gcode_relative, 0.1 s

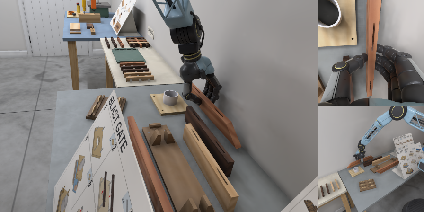R 734 582 879, 38 10 -92, 90 20 40, 14, tips 0 -20 175, 30 18 177, 0 18 178, -30 18 178. Camera 454 -214 1305, 12 86 -50, 99 -10 8

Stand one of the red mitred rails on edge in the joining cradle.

G91 G1 X-2.9 Y-5.0 Z14.0 A0.1 B0.2 C0.0 S0.0
